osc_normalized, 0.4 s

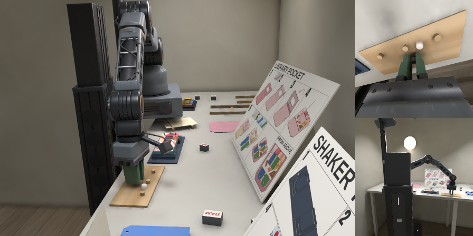R 28 -559 26, 1 -1 -100, -36 -93 0, 13. Base. Camera 120 -1320 401, 3 96 -28, 100 -5 -5

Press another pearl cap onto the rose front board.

[0.068, 0.275, 0.253, 0.003, 0.004, 0.007, 1.00, 0.000, 0.000, 0.000]
